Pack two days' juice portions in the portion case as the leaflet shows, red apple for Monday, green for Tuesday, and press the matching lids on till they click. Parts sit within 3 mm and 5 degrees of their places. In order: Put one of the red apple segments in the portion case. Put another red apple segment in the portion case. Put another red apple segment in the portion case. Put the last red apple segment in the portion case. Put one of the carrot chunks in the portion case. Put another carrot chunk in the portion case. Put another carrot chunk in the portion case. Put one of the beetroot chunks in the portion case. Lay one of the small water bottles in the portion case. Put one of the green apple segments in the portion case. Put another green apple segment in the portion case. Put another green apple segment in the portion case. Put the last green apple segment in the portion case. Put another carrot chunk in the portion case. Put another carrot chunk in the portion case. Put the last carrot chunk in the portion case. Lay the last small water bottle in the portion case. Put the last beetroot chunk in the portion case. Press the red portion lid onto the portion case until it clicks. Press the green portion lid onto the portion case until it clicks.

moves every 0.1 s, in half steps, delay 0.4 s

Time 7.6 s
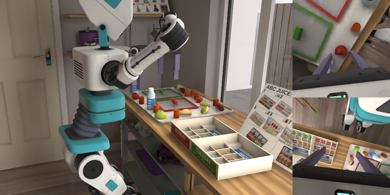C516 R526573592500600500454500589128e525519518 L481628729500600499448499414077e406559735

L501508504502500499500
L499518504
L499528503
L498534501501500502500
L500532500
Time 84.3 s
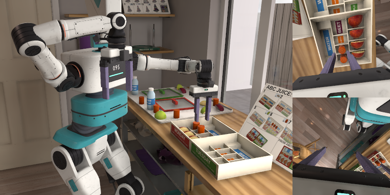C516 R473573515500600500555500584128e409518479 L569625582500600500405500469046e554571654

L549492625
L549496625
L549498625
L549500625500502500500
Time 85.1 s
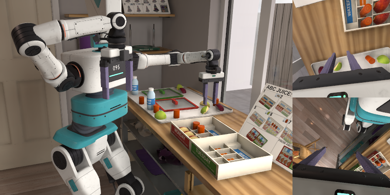C516 R473573515500600500555500584128e409518479 L589620632500600500405500470046e541567688

L550514620
L545520612
L537524595
L527524567
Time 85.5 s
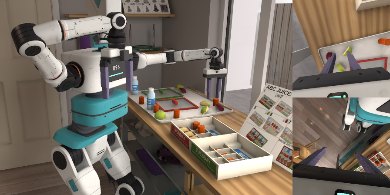C516 R473573515500600500555500584128e409518479 L600621660500600499404499471046e534566696

L517520537
L509514514
L505506502
L502502499
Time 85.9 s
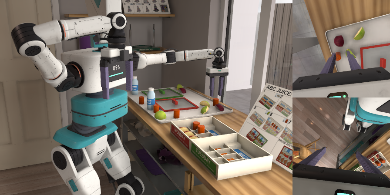C516 R473573515500600500555500584128e409518479 L609625685499600499404499471046e536566695

hold
hold
L503508501502502499500
L504518505
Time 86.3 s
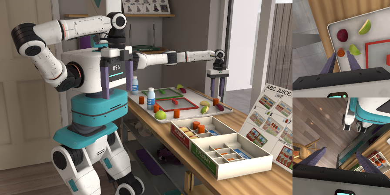C516 R473573515500600500555500584128e409518479 L612628690500600499404500471046e537567693

L501526504
L501532502
L500530500
L500524500
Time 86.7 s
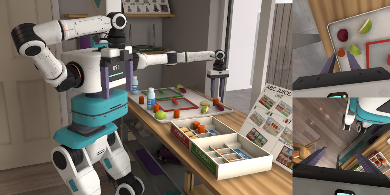C516 R473573515500600500555500584128e409518479 L612629691500600501404500472046e537567693

L500516500
L500510500
hold
hold
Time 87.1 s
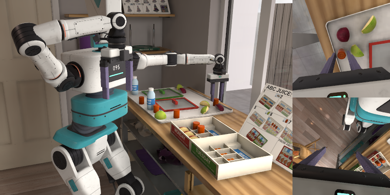C516 R473573515500600500555500584128e409518479 L612636691500600501404500472046e537569693

hold
L500500500500500500485
hold
hold
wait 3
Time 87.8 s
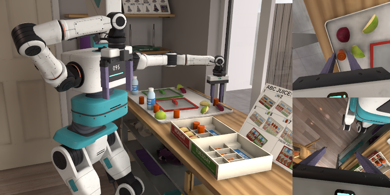C516 R473573515500600500555500584128e409518479 L612637691500600500404501472046e537569693

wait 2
L500490500
L500478500
L499452498
L496426489
L488418466
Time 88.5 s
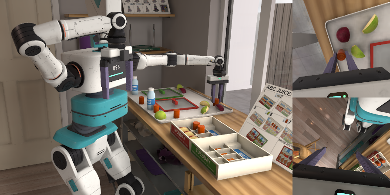C516 R473573515500600500555500584128e409518479 L612637691500600501404501472034e537569693

L481424439
L473446408
L463468386499498503500e503492501
L459484374e507496496
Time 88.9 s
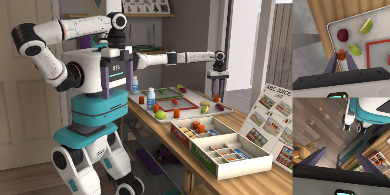C516 R473573515500600500555500584128e409518479 L612627690501600500404501472034e537567693

L457490369e514500485
L457492367
L458494366498498501500
L458498366
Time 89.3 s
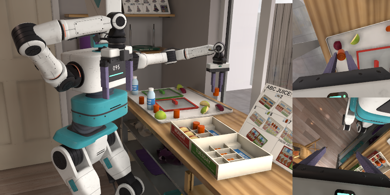C516 R473573515500600500555500584128e409518479 L606615671500600501404501472034e536565694

L457500369
L457502369
L457504369
L460506370498498501500e536498420
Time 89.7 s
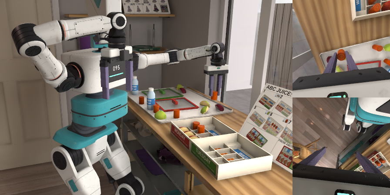C516 R473573515500600500555500584128e409519479 L596613642501600501404501471034e541565688

L460506370
L457508369e528490408
L458514371e521488402
L464518381498498501500
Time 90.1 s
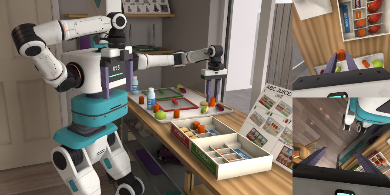C516 R473573515500600500555500584128e409519479 L588613616500600501404501471034e549567674

L468522399
L478526429
L488522458
L494512481
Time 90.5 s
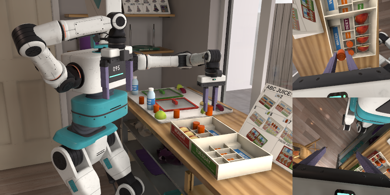C516 R473573515500600500555500584128e409519479 L578615587500600501405500470034e555565653

L498506494
hold
L501500502
hold
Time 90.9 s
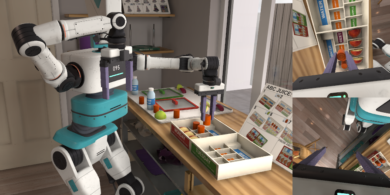C516 R473573514500600500555500584128e409519479 L572620568500600501405500469034e555566639

hold
L501512502
L501528502
L501544502
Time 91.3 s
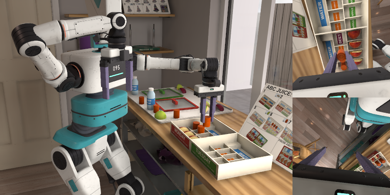C516 R473573515500600500555500584128e409519479 L571621567500600500405500469034e555567639

L500556500
L500554500
L500544500
L500528500
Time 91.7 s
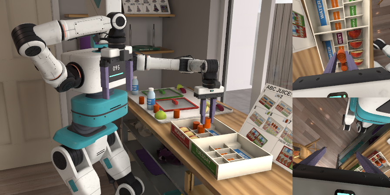C516 R473573515500600500555500584128e409519479 L571624567500600500405500469034e555568639

L500516500
L500506500
hold
L500500500
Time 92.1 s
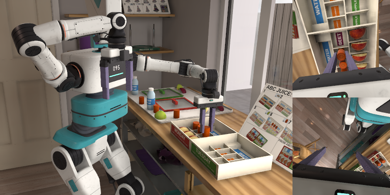C516 R473573515500600500555500584128e409519479 L571635567500600500405500469034e555573640

hold
L500500500500500500512
hold
hold
hold
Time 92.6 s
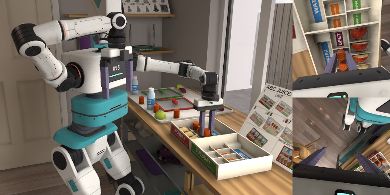C516 R473573515500600500555500584128e409519479 L571637567500600500405500469034e555574640

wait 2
L500490500
L500478500
L500456500
L499440503
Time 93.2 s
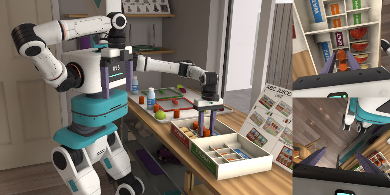C516 R473573515500600500555500584128e409519479 L571637567500600500405500469046e555574640

L499446515501500497500
L500462536
L498476568502502495500
L494484599502502493500
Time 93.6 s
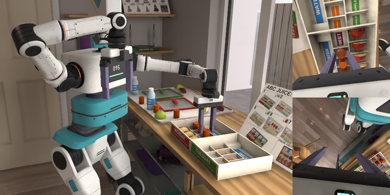C516 R473573515500600500555500584128e409519479 L571632567500600500405500469046e555572640

L493486623504502492500
L493488634504502492500
L494492637504502492500
L493492640506504492500
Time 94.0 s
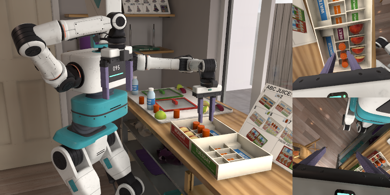C516 R473573514500600500555500584128e409519479 L571623573502600500405502469046e555568648

L493492640506504492500
L492494638506502492500
L492496638504502492500
L494496637503502490500
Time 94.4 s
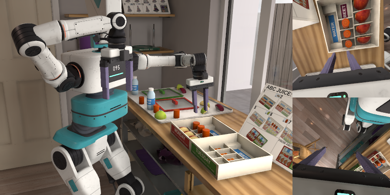C516 R473573515500600500555500584128e409519479 L570620604510599502405510471046e548567675

L494496637505502490500
L494498637505502490500e372488569
L493498640504502492500e368494554
L492500638504502492500e371492538
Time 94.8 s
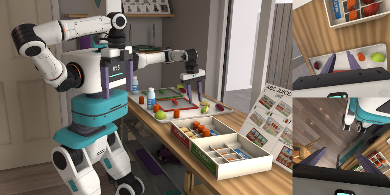C516 R473573515500600500555500584128e409519479 L569619635517598504405518474046e529564701

L492500638505502490500e379496522
L492500638505502490500e386500512
L494500637503502490500e398504503
L494502637503504490500e415508498
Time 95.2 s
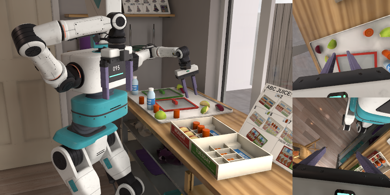C516 R473573515500600500555500584128e409519479 L567618665525597506406526476046e501561717

L494504637503504490500e435514495
L492506638505502490500e447516493
L492508636505502490500e464518493
L493506635503502490500e477524495
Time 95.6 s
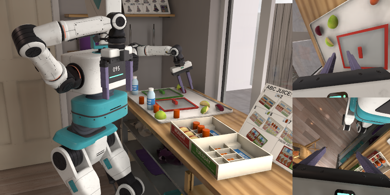C516 R473573515500600500555500584128e409520479 L566618696532594507408533478046e475561720

L493508635503502490500
L493512635505502490500
L496518624505502490500
L498524606503502490500e524530502
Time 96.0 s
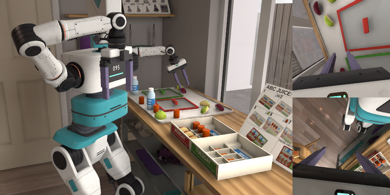C516 R473573515500600500555500584128e409519479 L565620726540591508411541481046e463564719

L498528575502502495500
L500528542503502497500
L502518518
L504508505
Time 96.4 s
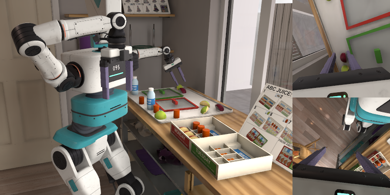C516 R473573515500600500555500584128e409519479 L563622756547588509414548483046e463569719

L504502499
hold
hold
hold
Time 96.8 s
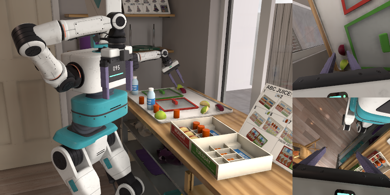C516 R473573515500600500555500584128e409519479 L563628767550586509415551485046e467573719

L506510500498498501500
L513520500499496503500
L520530502
L522536503500498500500
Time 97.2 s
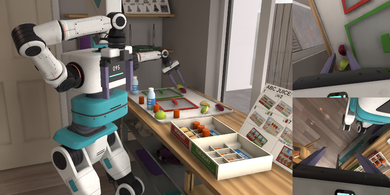C516 R473573515500600500555500584128e409519479 L563628767550586509415551485046e467573719

L520536504
L516530505
L510520503
L506510500
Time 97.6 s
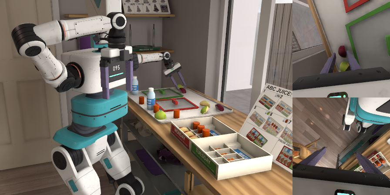C516 R473573515500600500555500584128e409519479 L566634768549587510415550483046e470574719

L503506501
hold
hold
L503506501500500500486
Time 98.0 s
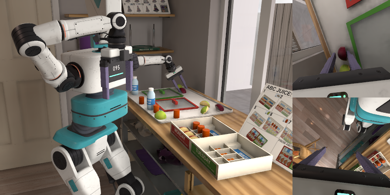C516 R473573515500600500555500584128e409519479 L569639768549587510415550483046e474576719

hold
hold
hold
hold
hold
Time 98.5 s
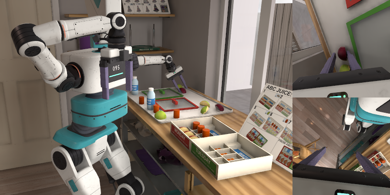C516 R473573514500600500555500584128e409519479 L569639768548587510415549482046e475576719

hold
L499502498500500500500
hold
hold
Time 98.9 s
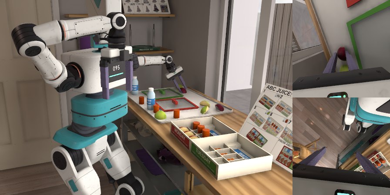C516 R473573515500600500555500584128e409519479 L570639768549587510415550482034e475576719

hold
L500494500
L500482500e500498500
L501454497e496486501
L501430491e492474503
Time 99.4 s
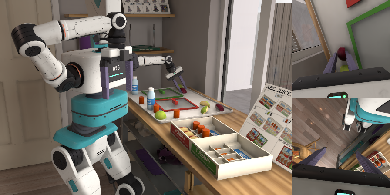C516 R473573515500600500555500584128e409519479 L570639768549587510415550482034e474577719

L502420468e482470502
L503426440e470474500
L503448410500498500500
L505470386
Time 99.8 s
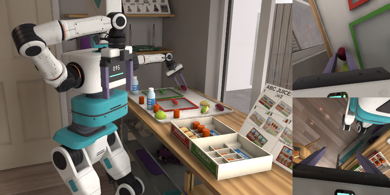C516 R473573515500600500555500584128e409519479 L570634768549587510415550482034e474575719

L507484371
L507490366497498499500e480494496
L505492365e491496499
L507494365e509490501
